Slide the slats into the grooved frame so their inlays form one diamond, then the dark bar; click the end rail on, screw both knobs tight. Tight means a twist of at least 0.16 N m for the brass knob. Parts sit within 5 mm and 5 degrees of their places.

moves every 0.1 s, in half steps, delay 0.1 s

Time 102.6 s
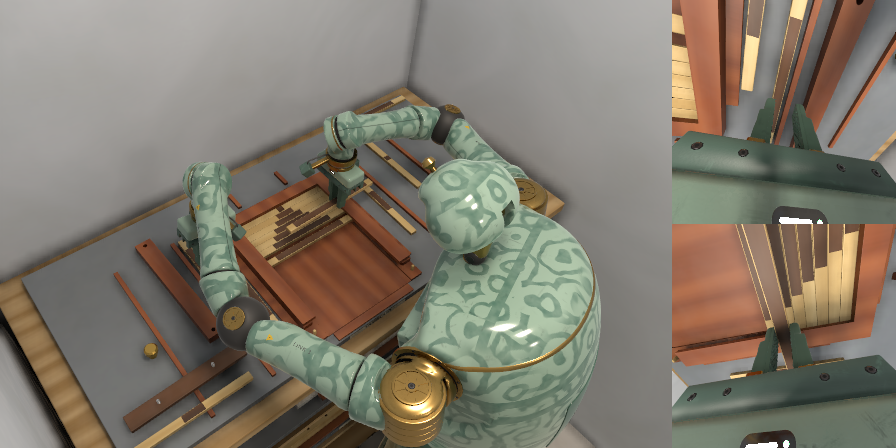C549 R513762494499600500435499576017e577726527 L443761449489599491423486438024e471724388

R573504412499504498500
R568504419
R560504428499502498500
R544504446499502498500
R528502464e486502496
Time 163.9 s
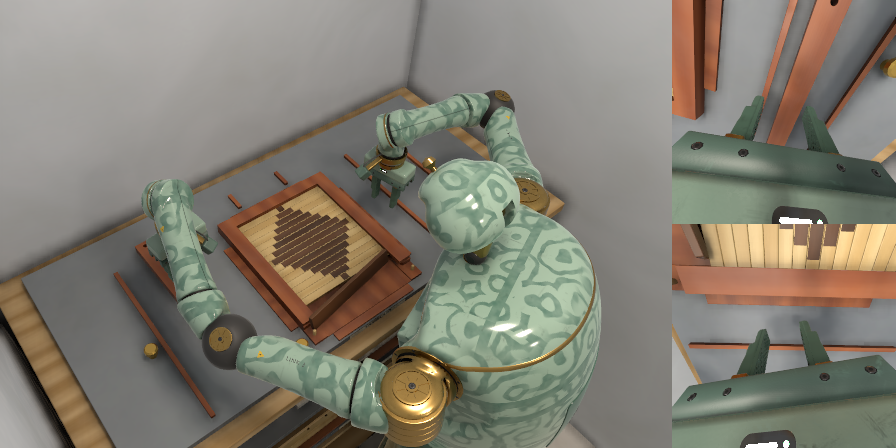C549 R541760496500600500420500560040e604717532 L434759440501600502430502429052e467723378

L480496501498508504500
L494496502
hold
hold
R497498487
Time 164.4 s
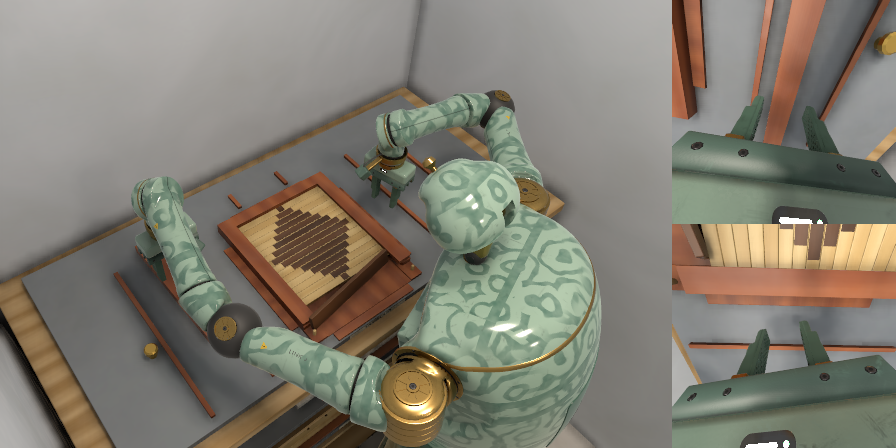C549 R541760496500600500420500560040e604717532 L428759440500600500424500435052e469721383

R491498474
R482500450500502500500
R476500427
R469500409500504500500e405496487
R466498401
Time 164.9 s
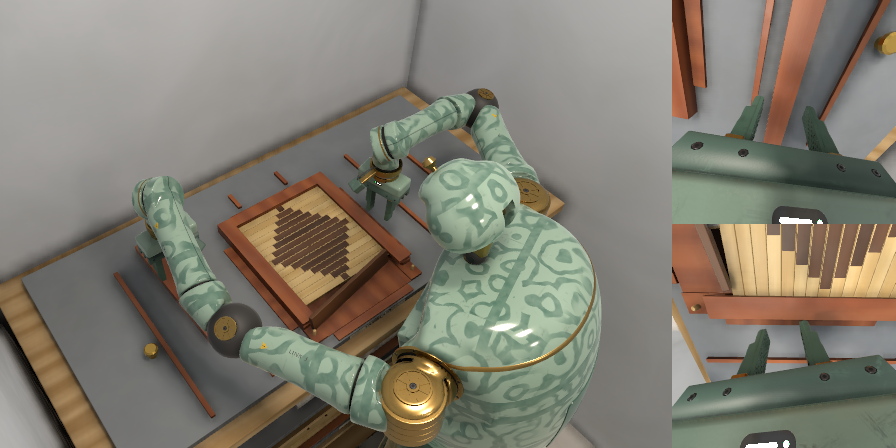C549 R537761484500600500421500561040e594716531 L428759440499600500424500435052e469721383

R467498396498504501500
R465498394498506501500
R465498394
R465500397498504501500e397486440
R468500404498504501500e409494440
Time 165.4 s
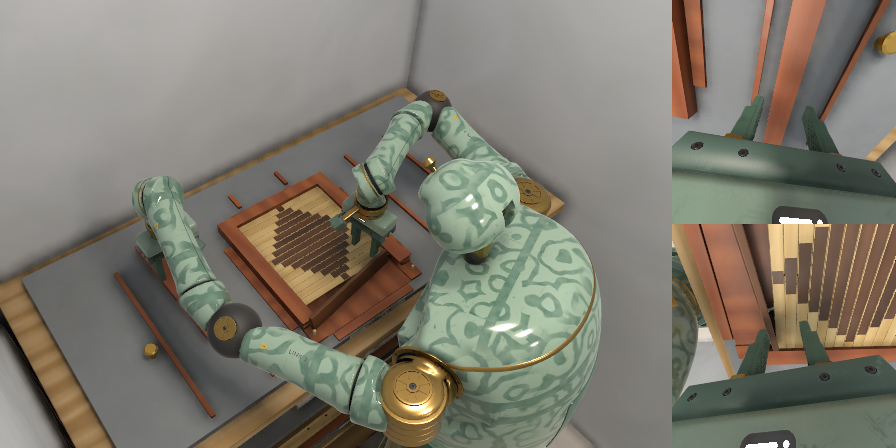C549 R528760457500600501423500564040e565712522 L428759440499600500424500435052e469721383

R473498416498504501500e424494438
R479498440
R487498462498502501500
R493498482
hold
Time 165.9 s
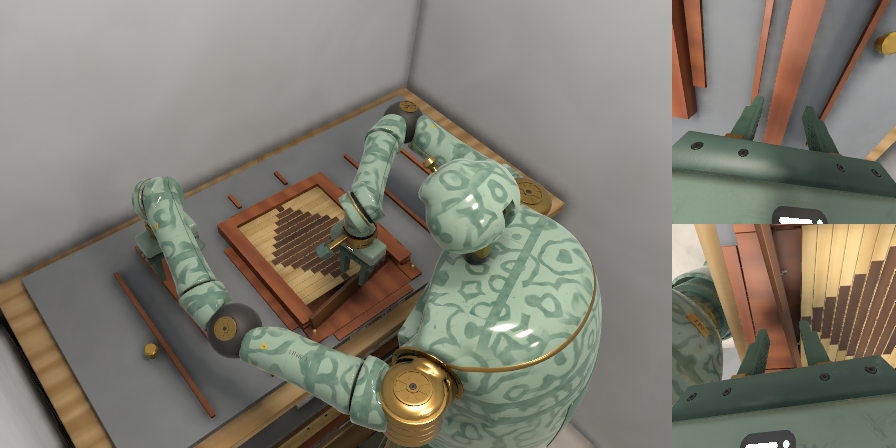C549 R522761440500600501425500566040e547710509 L428759440500600500424500435052e469721383

hold
R503500500
R503502500
R502510499
R502520499
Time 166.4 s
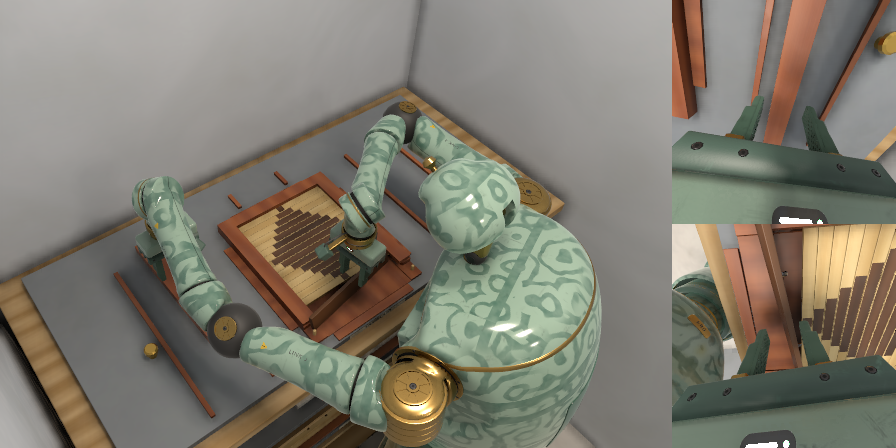C549 R522761440500600500425500566040e547710508 L428759440500600500424500435052e469721383

R503532497500498500500
R504540499
R502536499
R502526499
R502512499
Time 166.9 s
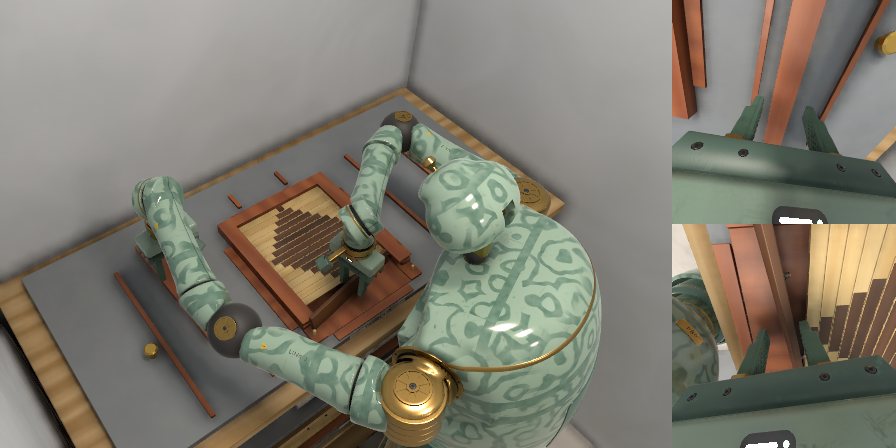C549 R523770440500600500424500566040e547716508 L428759440500600500424500435052e469721383

hold
R500500500
R500500500500500500460
hold
hold
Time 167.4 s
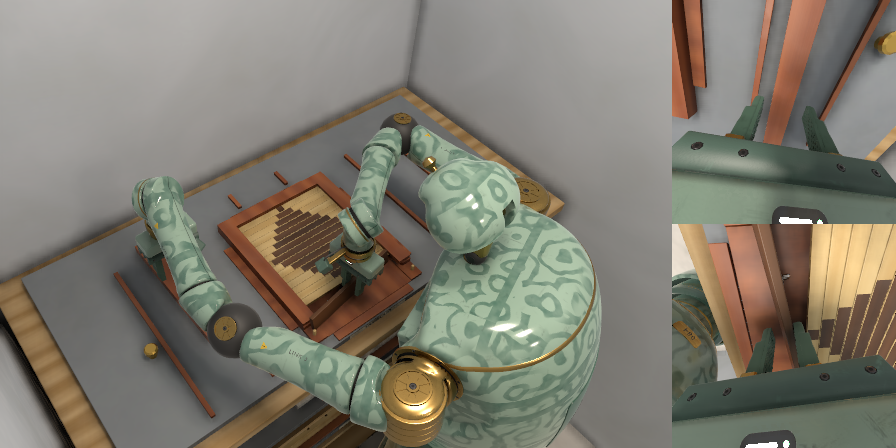C549 R523771440500600500424500566026e547718508 L428759440500600500424500435052e469721383

hold
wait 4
R502496499
R502488499
R502478499
R503466497500502500500e499476498
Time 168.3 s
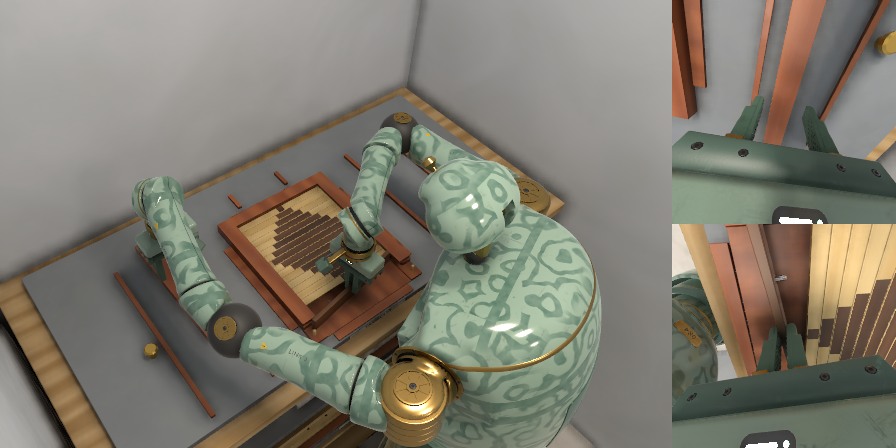C549 R523770440500600500424500566009e547717508 L428759440500600500424500435052e469721383

R507458496500506500500e499468496
R516468495502512499500
R522486492502518499500
R525506493502522499500
R521518494502520499500
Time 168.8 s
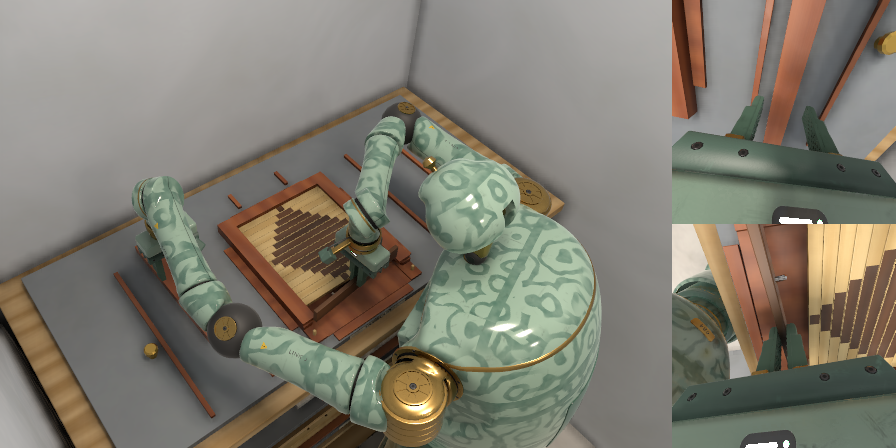C549 R525763439500600501429500570009e547710508 L428759440499600500424500435052e469721383

R513526497
R506528498500504500500
R502524499
R502518499500500500513
hold
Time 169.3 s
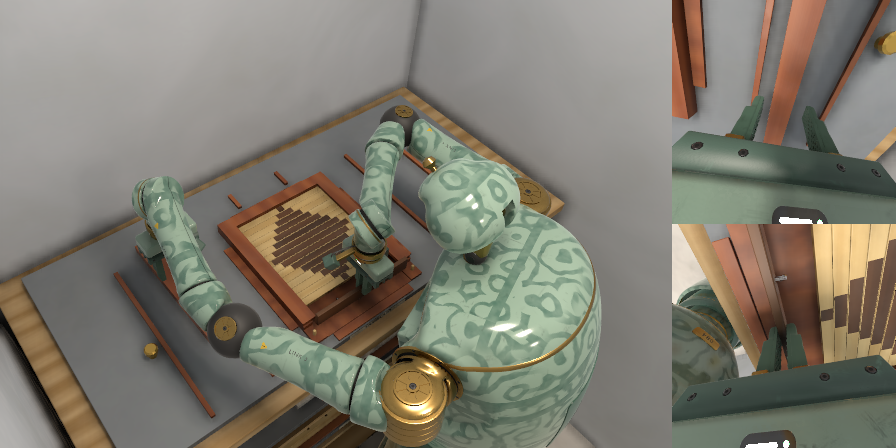C549 R528769438501600501438500578009e546712508 L428759440500600500424500435052e469721383

R502502499
hold
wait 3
R505500496
R510500490
R511500486
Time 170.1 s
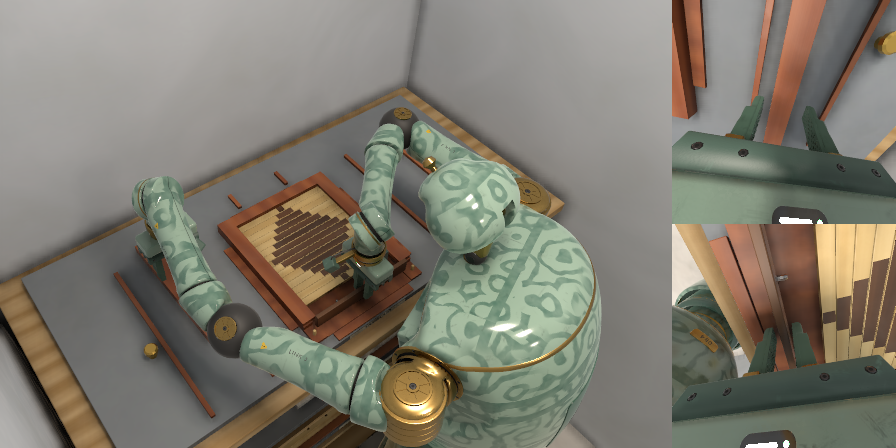C549 R528770438501600501437500578022e546713507 L428759440500600500424500435052e469721383

R513500484
R511500486
R510500487500500500508e492506494
R506500492
R503502497500500500508
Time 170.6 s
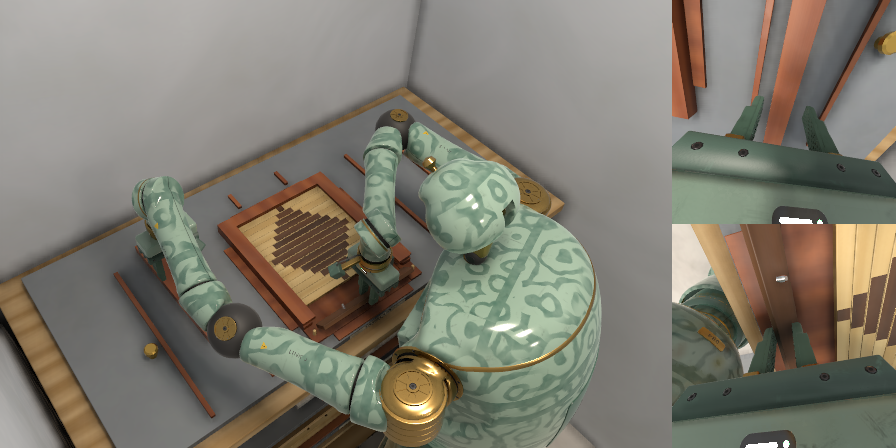C549 R531771434501600501438500578030e544713505 L428759440500600500424500435052e469721383

R500504500
R500506500500500500510
R502506499
hold
R503502497
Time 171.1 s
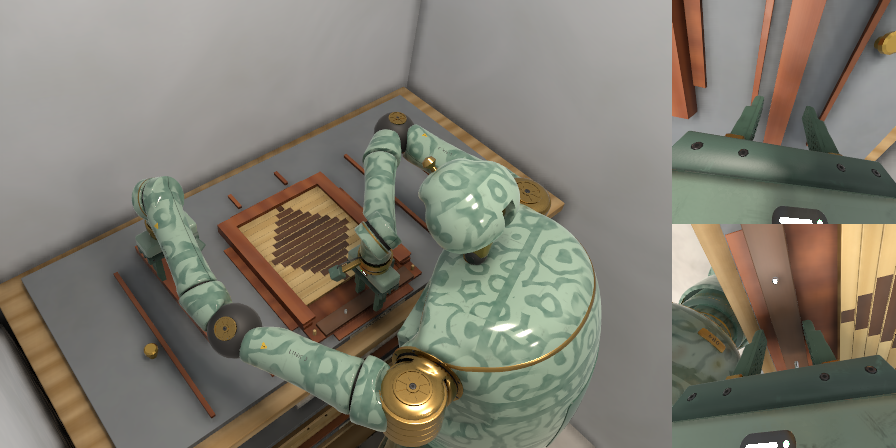C549 R531772434501600501438500578048e543714505 L428759440500600500424500435052e469721383

hold
hold
R502500499
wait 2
R500498503498500501500
R497500505
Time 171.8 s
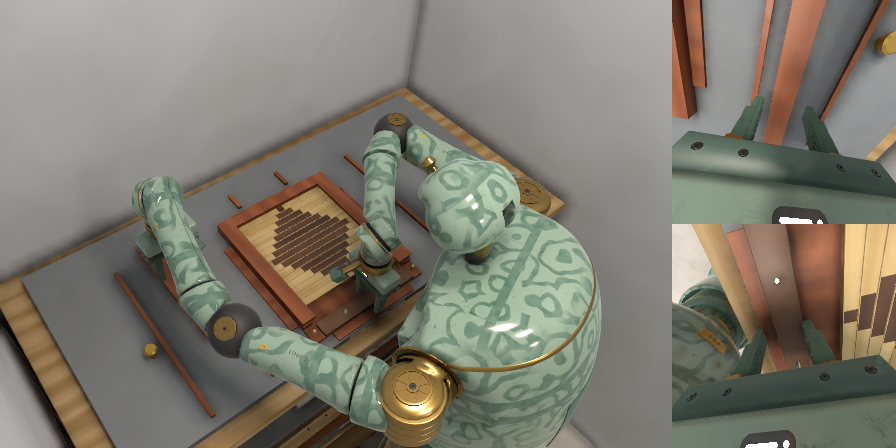C549 R532773433501600501437500578048e543715504 L428759440500600500424500435052e469721383

R495506507498500501500
R497510505
R498512501
R500512500
hold
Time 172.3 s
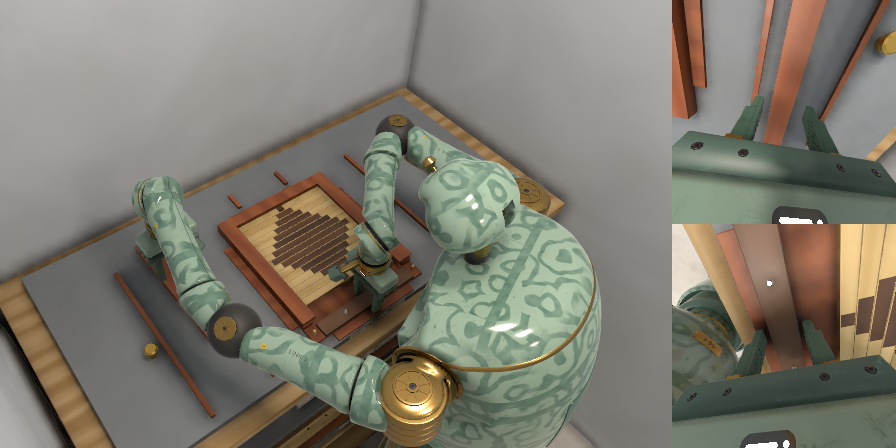C549 R531774435500600500437500578048e544717506 L428759440500600500424500435052e469721383

hold
hold
R502500499500500500478
hold
hold
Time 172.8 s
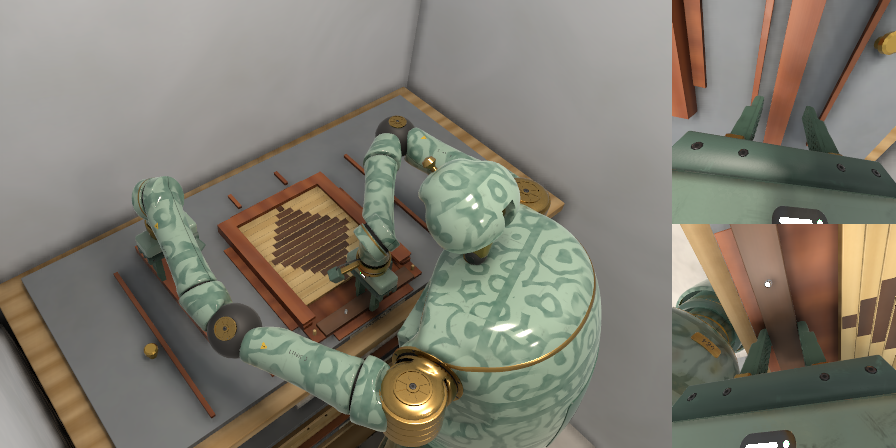C549 R531775435500600500437500578035e544718506 L428759440500600500424500435052e469721383

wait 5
R500502503
R495506509
R488508517
R482508525
R479506528 L500506500
R480504526 L497514500
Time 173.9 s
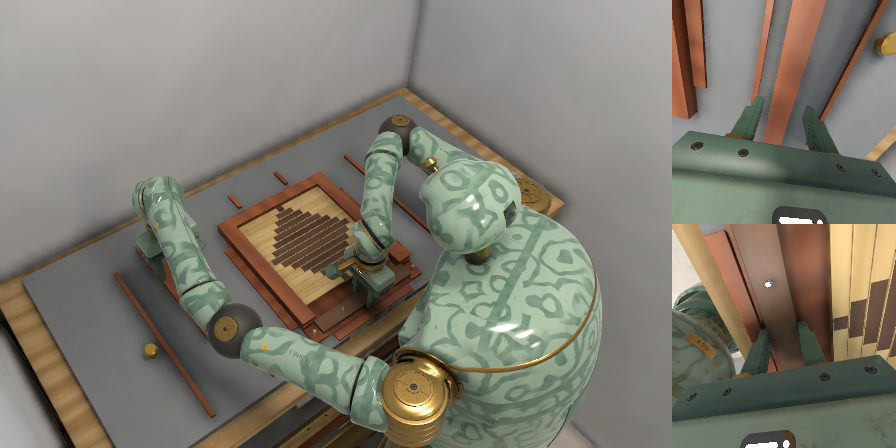C549 R529775437500600500437500578035e546718508 L428759440499600500424500435052e469721383

R487502519500500500510 L497528500502502499500
R494502508500500500504 L497546500
R498500501 L496552498
L499546498
R502498499503500503500 L502538499500500500500
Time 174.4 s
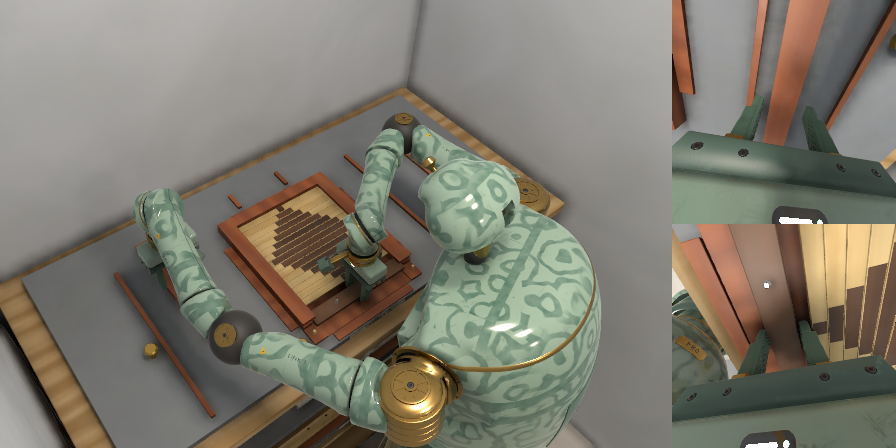C549 R526776441500600500437500578039e548719510 L427768440500600501424501435052e469726382

R502496499505500506500 L502530499
R500494500509500508500 L500518500500500500478
R500492500514500511500e482478481 L500506500
R502492499520500515500e476472473 L502500499
R502490499520500515500
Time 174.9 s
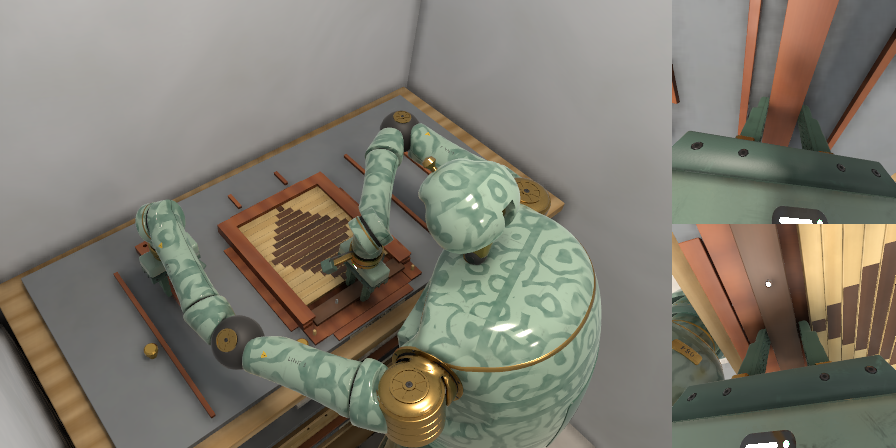C549 R526775441496600505438493578039e546716508 L427775440500600500424501435038e469730382

R500490500517500515500
R500494500513500510500
R500496500508500506500 L502492499
R497498505 L502480499
R495498509 L506454501500498500500
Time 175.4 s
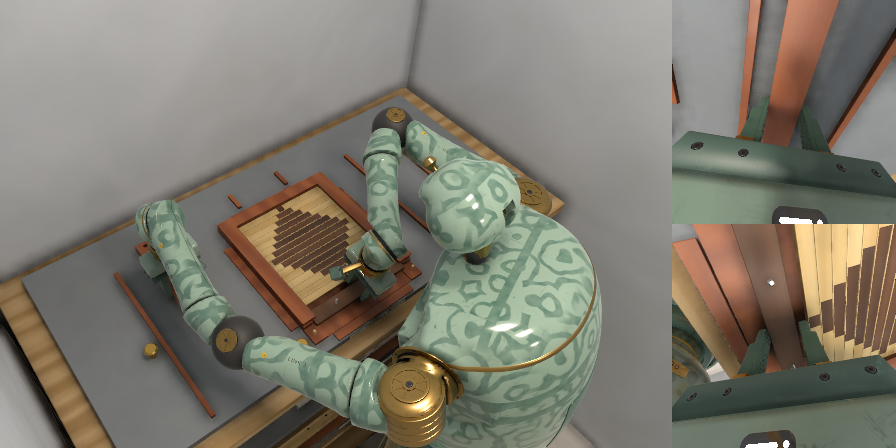C549 R525773441484597520440474575039e541708502 L427774440500600500424501435038e469730382

R492500512 L513426500500494500500
R492500512 L533424499500486500500
R493500511 L563450498500474500500
R495498507 L584478496500464500500
L593496494499460498500
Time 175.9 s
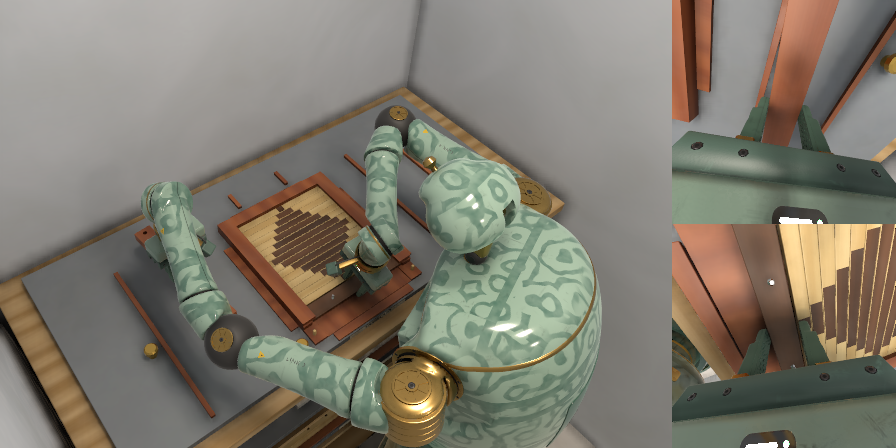C549 R523773444484597520440474575039e543709504 L434760440500600501431500428038e467724378

R500492500 L596502494500460497500
R502484499 L596504494500460497500
R504464499 L596504494500460497500
R509442498499500498500e510454500 L596504494499460498500
R514438520496496495500e533462525 L596502497499460498500
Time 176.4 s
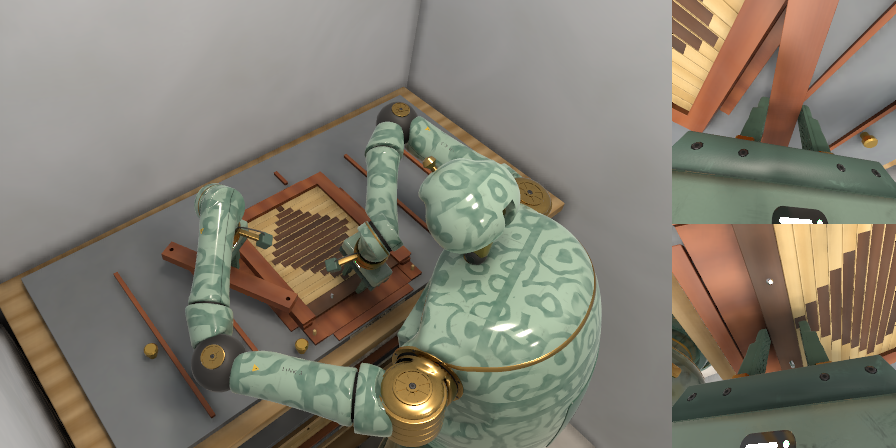C549 R523770444484597520440474575039e544706504 L459761438500600501461501408038e464723368

R521454555494490492500e565496563 L596502497499460498500
R527476584490484490500 L596502497502460499500
R529494595487482487500 L597504496502460499500
R529500595489484486500 L597504496499460498500
R530502597490484488500 L596502497499460498500
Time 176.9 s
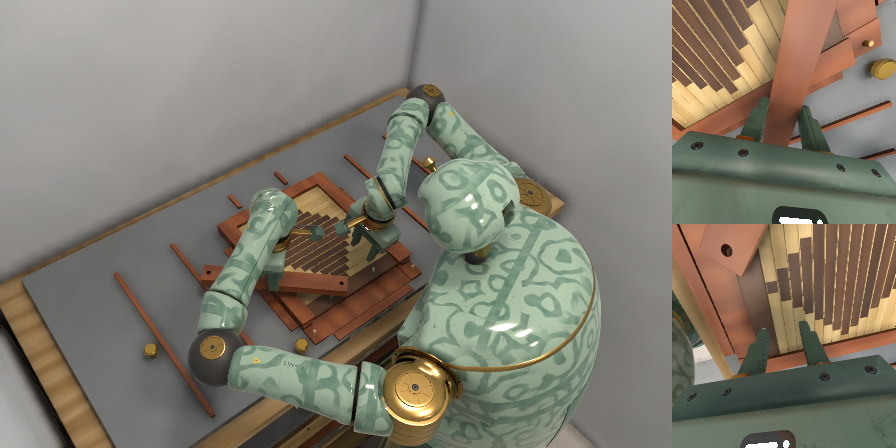C549 R528760459489599511431484570039e563706520 L483762437500600501497501400038e464717368

R527504594490484488500 L594502495500460500500
R525504585491484489500 L596504494502460499500
R519502564492488491500 L596504494500462497500
R514500543495492494500 L596502497499462498500
R508500522 L594502495500460500500e527470553
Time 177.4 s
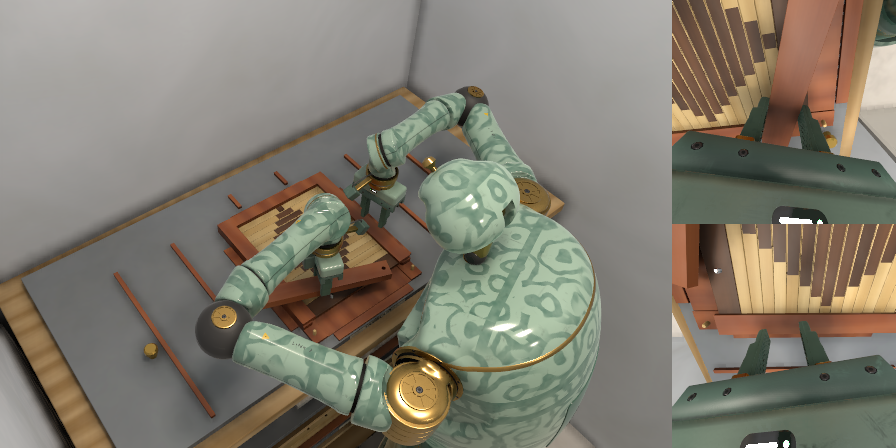C549 R535760482498600500421498561039e589714530 L508763436500600500533501406038e467708377

R503500510e506508501 L591504495502462499500
L577502496502468499500
R500500500502500499500 L554502497499478498500
L532500498499488498500
L514498499
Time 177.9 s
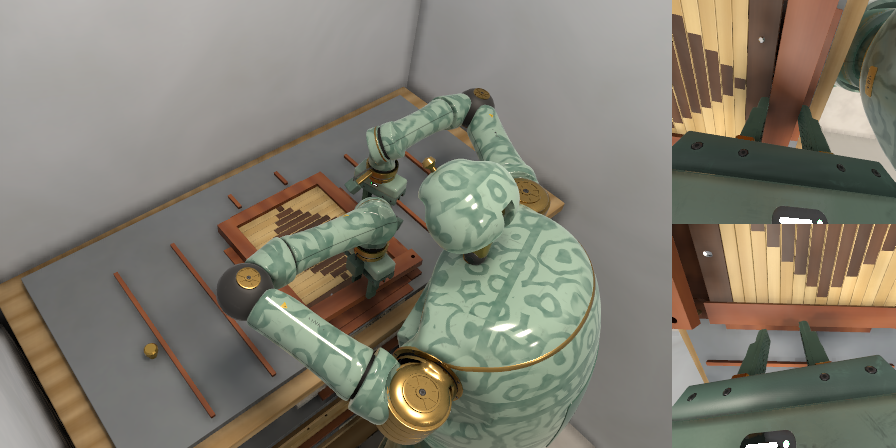C549 R536760485500600500420500560039e591716531 L529764435500600500560500420038e474701390

hold
hold
hold
L500508500
L500516500501498502500
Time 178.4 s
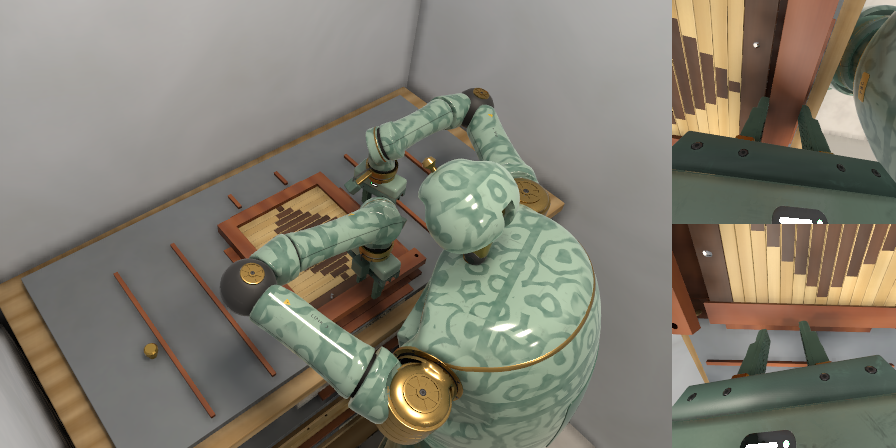C549 R535760485500600500420500560039e591716531 L531764435500600500562500421038e475701391

L500518500
L500516500
L500516500
L500516500
L500514500
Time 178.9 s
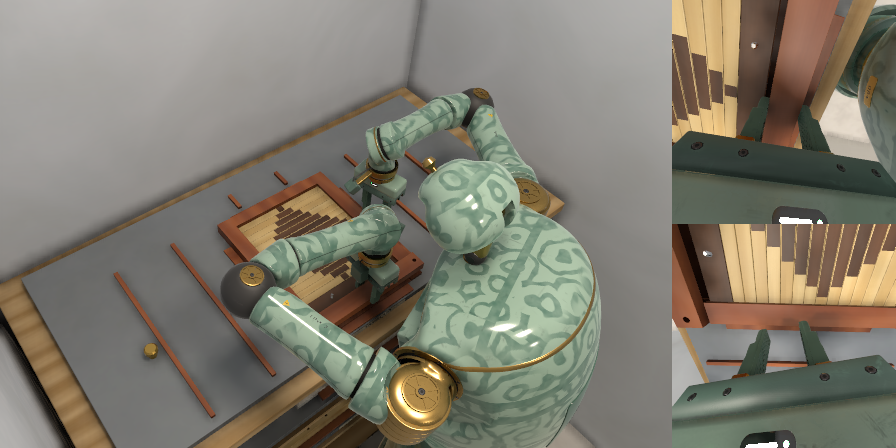C549 R535760485500600500420500560039e591716531 L530769435500600500562500422038e475704391

L502512499500500500500
L502506499
hold
hold
L500504500
L500508500
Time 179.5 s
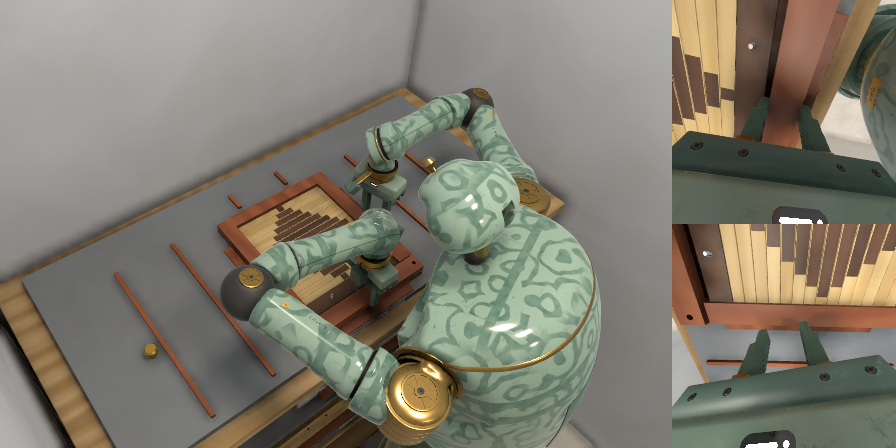C549 R535760485500600500420500560039e591716531 L530771435500600500562500422038e474706392

L502512499
L502516499
L502520499
L502522499
R500500500 L502524499
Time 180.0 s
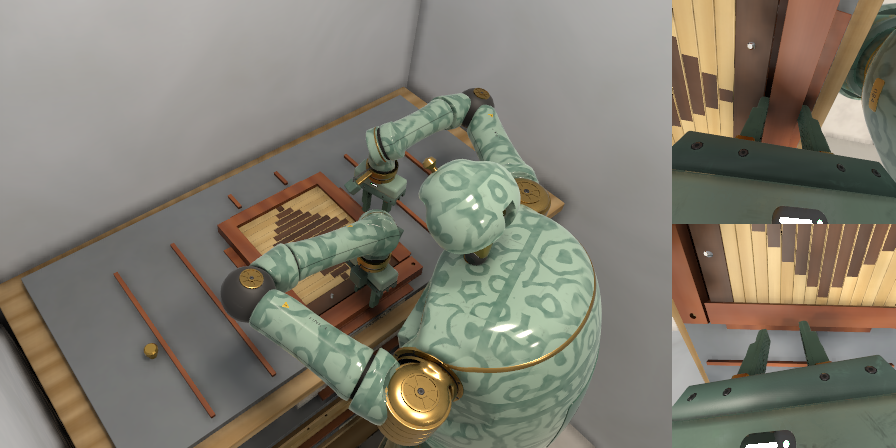C549 R536760485500600500420500560039e591716531 L530772435500600500562500422038e474707392

L502522499
L502514499
L502508499
L502500499
L502492499
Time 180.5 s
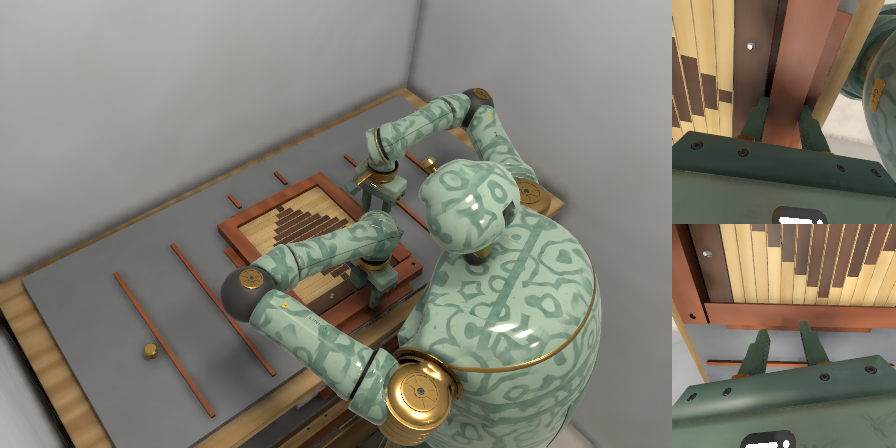C549 R536760485500600500420500560039e591716531 L530773435500600500562501422038e474707392

L502486499
L502482499
hold
L502490499
hold
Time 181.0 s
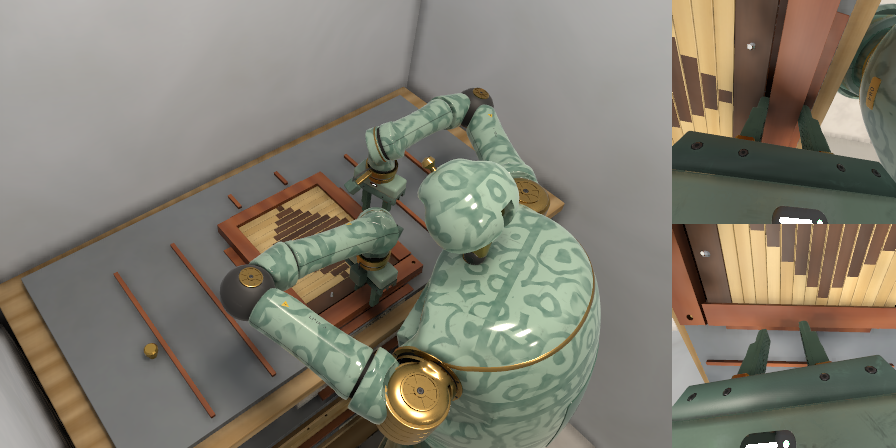C549 R535760485500600500420500560039e591716531 L530771435501600499562499422038e474706392

hold
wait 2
L502498499
L502500499
L502502499
L502502499501500502510
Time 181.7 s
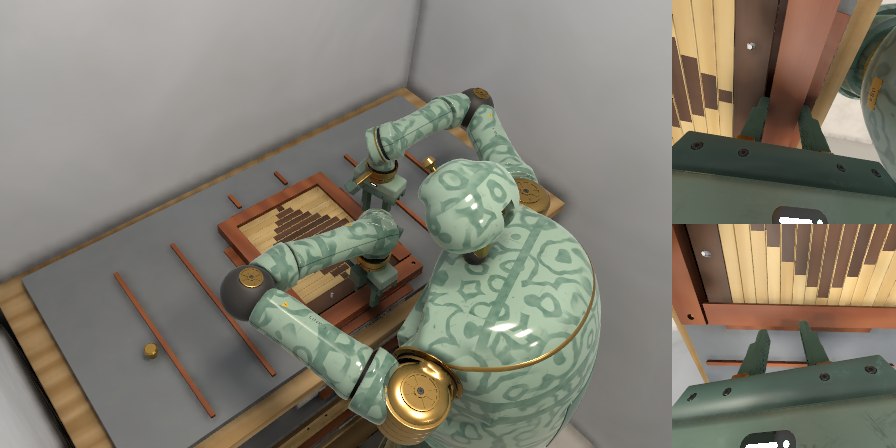C549 R535760485500600500420500560039e591716531 L530772435500600500562500422038e474706392

L502500499500500500505
hold
hold
hold
hold
L502498499
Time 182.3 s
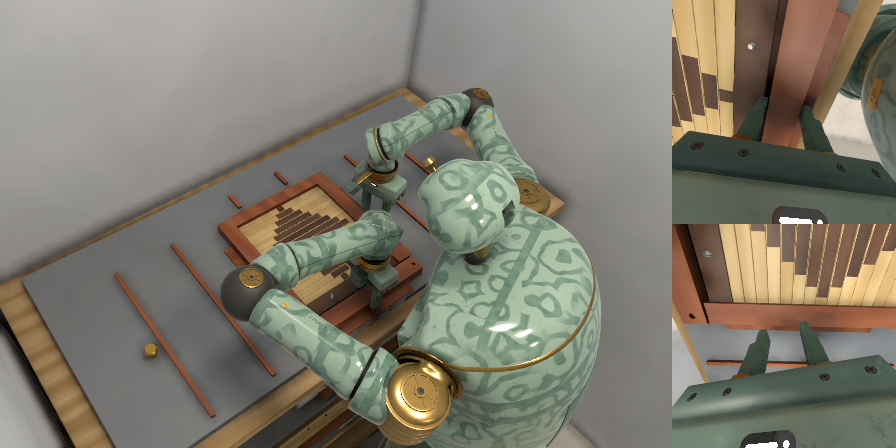C549 R535760485500600500420500560039e591716531 L530772435500600500562500422043e474706392

L502486499
L499470498500500500497e501482494
L492444496e497466484
L477428491500498500500e492454468
L442446480500496500500
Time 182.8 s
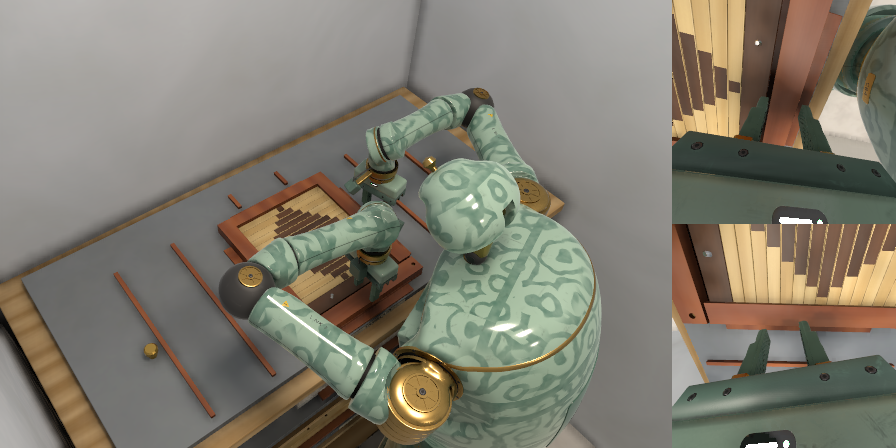C549 R535760485500600500420500560039e591716531 L530766435500600500562500422040e474702390

R500498497 L409474471500494500500
R493500485 L391492465500492500500
R484498471 L389498462498492501500
R474498449 L390500463498492501500
R462496425 L388500464498492501500
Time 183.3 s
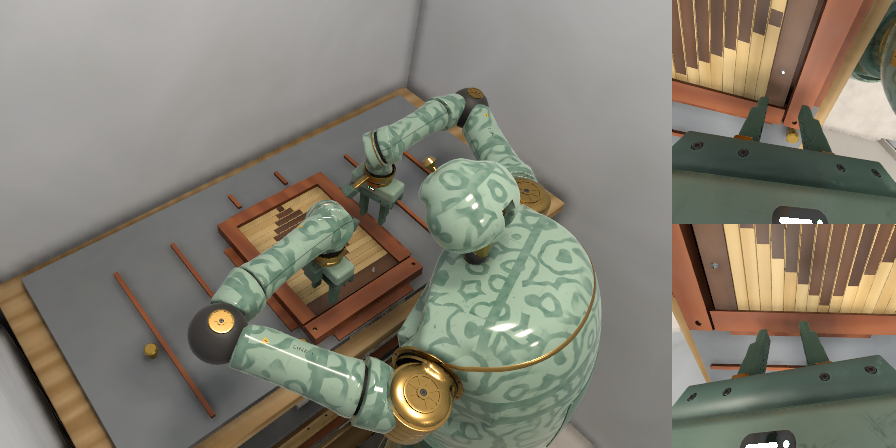C549 R533760481500600500420500560039e588715530 L504758427500600500567500426040e466700369

R454496409 L387500463500492500500
R449496400 L389500462500492500500e491526425
R448496395 L390500463500492503500e495526437
R448496395e396494433 L390500463500492503500
R447496396 L390498463498492501500
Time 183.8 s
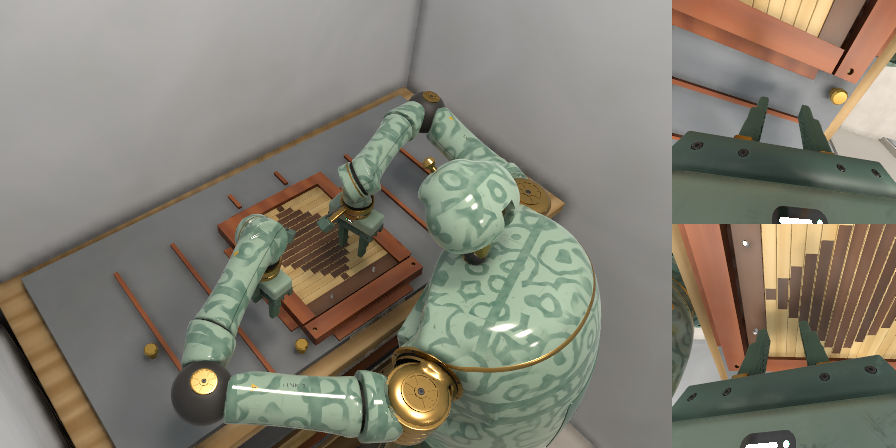C549 R522760459501600500420500560039e561711519 L478759418501600500572500430040e462706348

R448498395 L390500463498492501500
R447496396 L390500466500494503500
R447496396e429498410 L390500466501494502500
R448496395e438504408 L390498463500492500500
R449496397 L391498465498492501500
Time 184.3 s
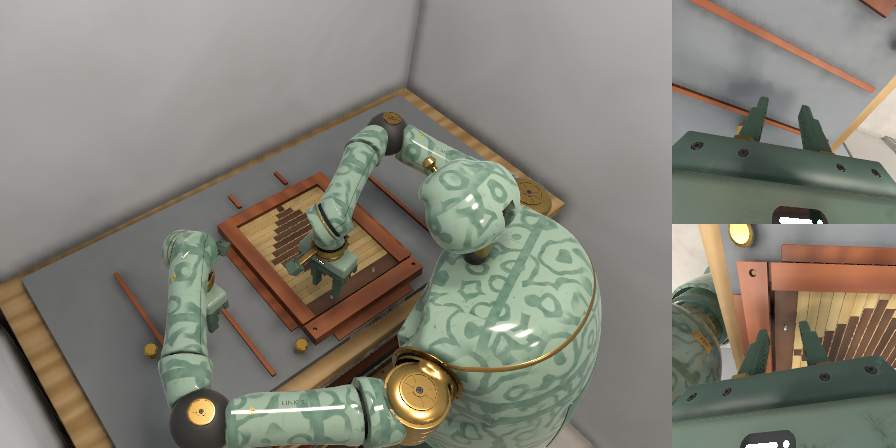C549 R507759428501600501420500560039e538708497 L445759408501600500576500435040e463710339

R450496404 L398498467500492503500
R456496415 L410500472500494503500
R467496437 L432500480500496503500
R478498461 L458498490500496503500
R490498482 L482498497
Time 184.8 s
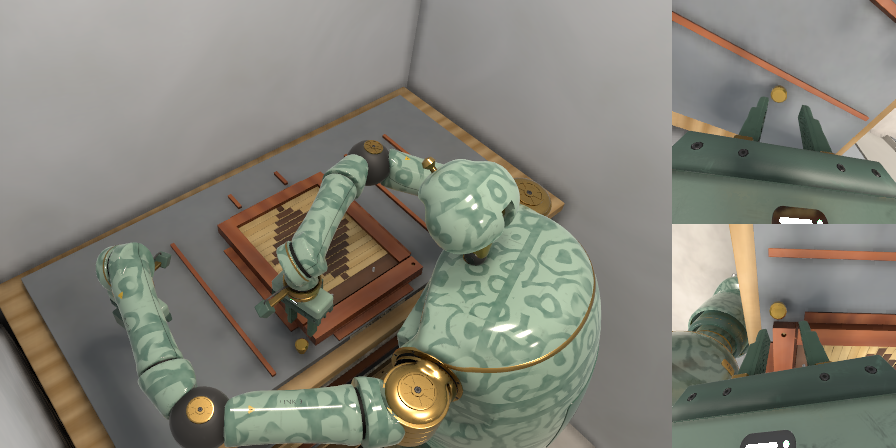C549 R496759407501600501420500560039e527707473 L422759400501600500580499440040e462713341

hold
R500498500498500501500
hold
hold
hold
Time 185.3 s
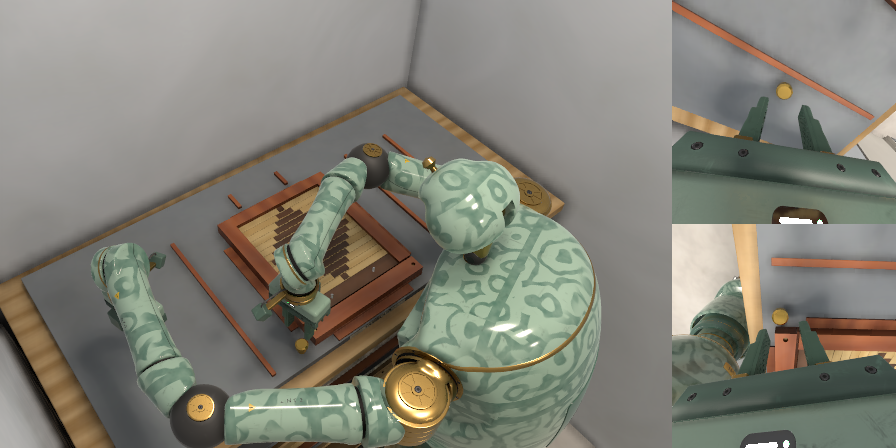C549 R495759406500600500420500560039e527708471 L421759400500600500580500441040e462713342

R503510497
R507524496
R509538495e497532500
R507546496e496538498
R505548496e497536497
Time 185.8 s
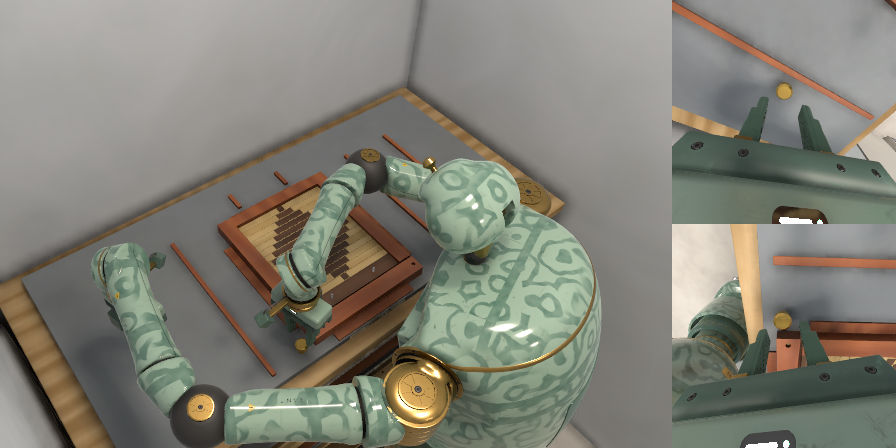C549 R496765405500600500420500560039e526711471 L421759400500600500580500441040e462713342

R503544497e499532498
R502534499e500526500
R503526500e499520498
R500514500e500510500
Re500504500
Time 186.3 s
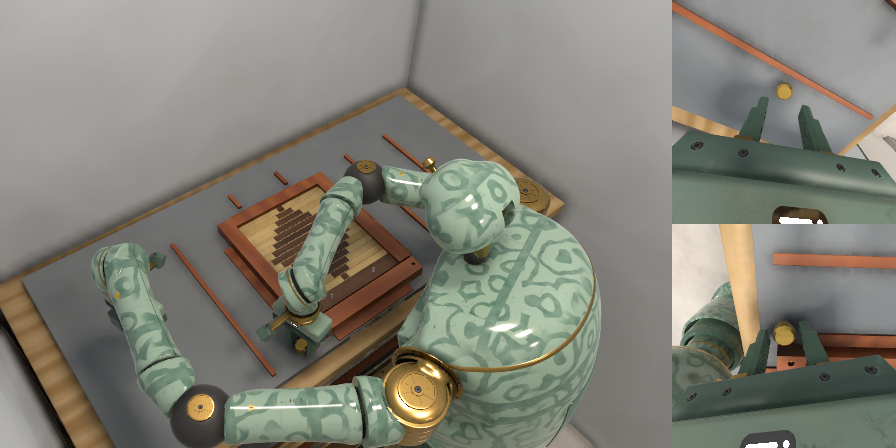C549 R496774405500600500420500559039e526719471 L421759400500600500580500441040e462713342

hold
R503500500503500500479
hold
R502498499500500500500
hold
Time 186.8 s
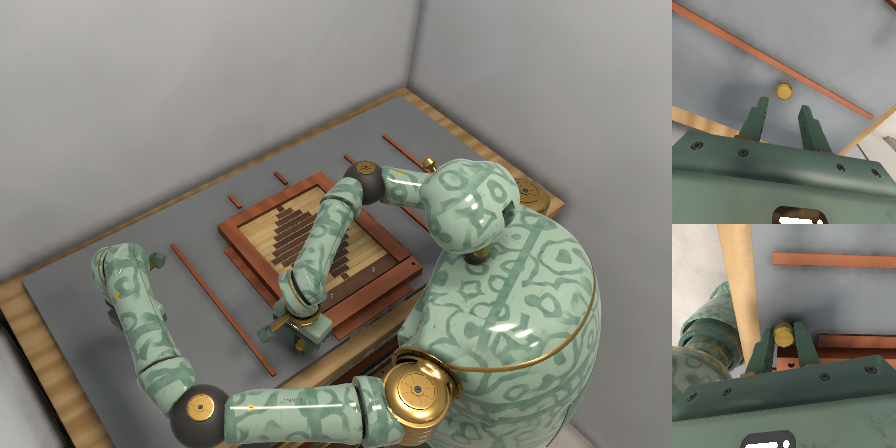C549 R496775404500600501420499559027e526719471 L421759400500600500580500441040e462713342

hold
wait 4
R500488500
R501472502
R504448502500498500500
R509430508500496500500
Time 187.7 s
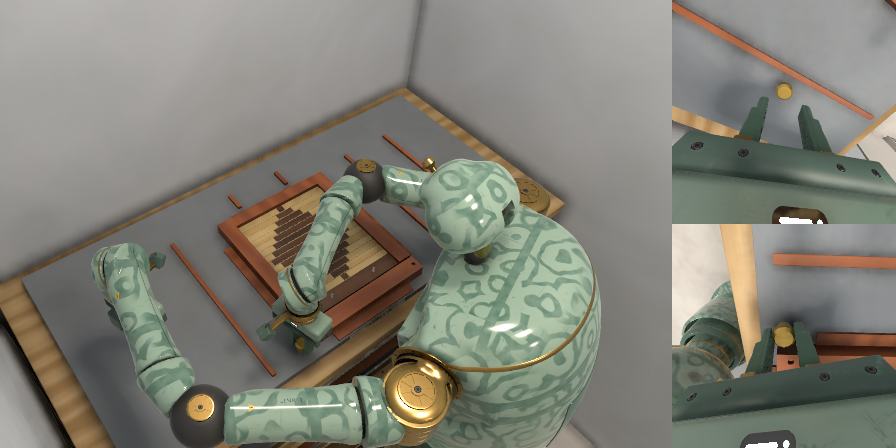C549 R496772405500600501420500560027e526717471 L421759400500600500580500441040e462713342

R530436530500486500500
R554454554500476500500e522478565
R568476571500470500500e529498580
R573492577500468497500
R576502577500468497500
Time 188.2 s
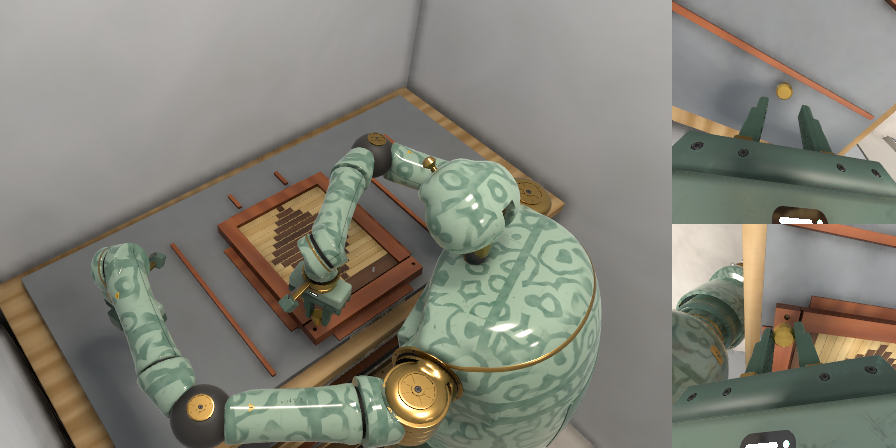C549 R504759413499600500413499549027e530709483 L421759400500600500580500441040e462713342

R576502577502468499500
R577502579502466499500e553516578
R576502577502466499500e559518576
R568502571502470499500e561518572
R561500562500474497500e558514558
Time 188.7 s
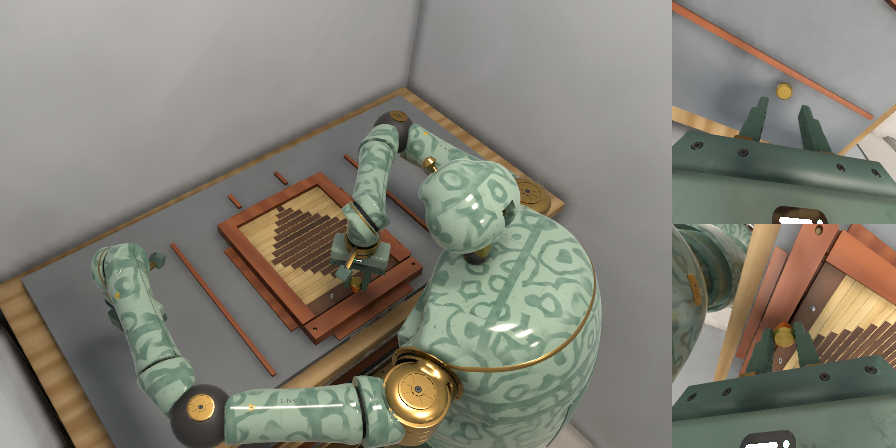C549 R523759433499600499402499521027e544713505 L421759400500600500580500441040e462713342

R544500544500480497500
R527502527502488499500
R513502513502494499500
R505500503
hold
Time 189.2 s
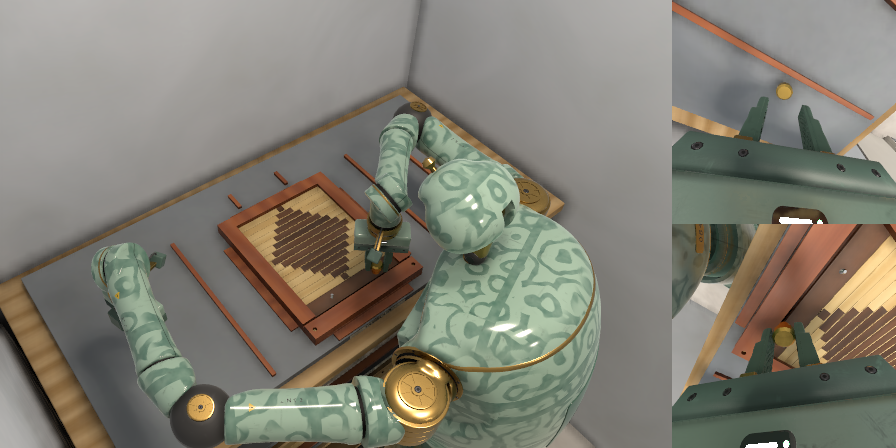C549 R535759446500600500400500503027e554715515 L421759400500600500580500441040e462713342

hold
R502506512
R502512524
R502520534
R499524537
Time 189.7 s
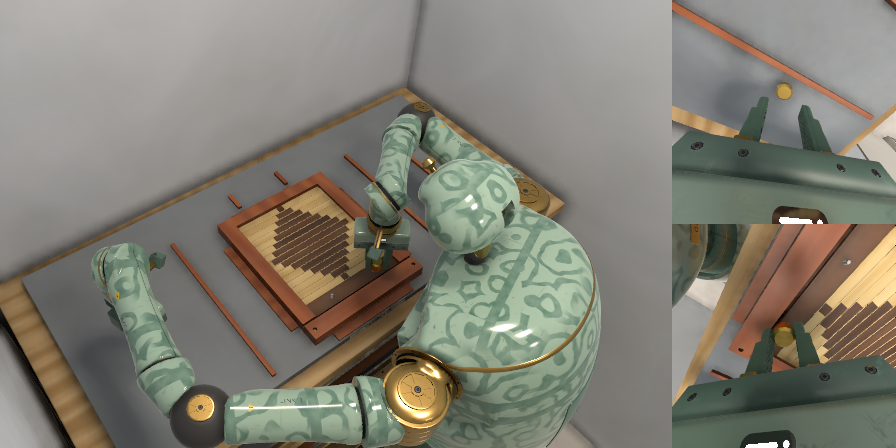C549 R535761449500600499400500503027e557717517 L421759400500600500580500441040e462713342

R500526526
R500524510
R501520502
R502516499
R502514499
